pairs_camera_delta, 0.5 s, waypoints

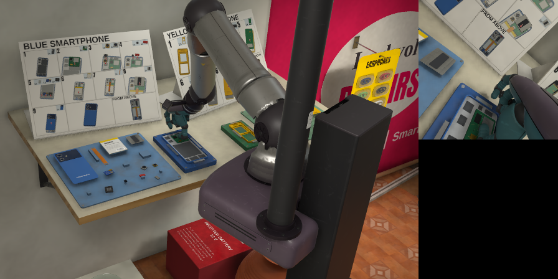R -108 -17 1957, -8 85 53, -53 -48 70, 30, tips 16 16 107, 16 78 107, 6 43 71, -10 41 62, -21 39 56. Base. Camera 1042, 7 -85 -53

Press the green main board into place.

position x=-1 y=+12 z=+6 rotation rx=+0.2 ry=+0.0 rz=-0.1 grip=-1 thumb thumb_x=+0 thumb_y=+0 thumb_z=+0 index index_x=+0 index_y=+0 index_z=+0 middle middle_x=+0 middle_y=+0 middle_z=+3 ring ring_x=+0 ring_y=-1 ring_z=+3 little little_x=+0 little_y=+0 little_z=+3 | base forward=+0 left=+0 turn_left=+0.0
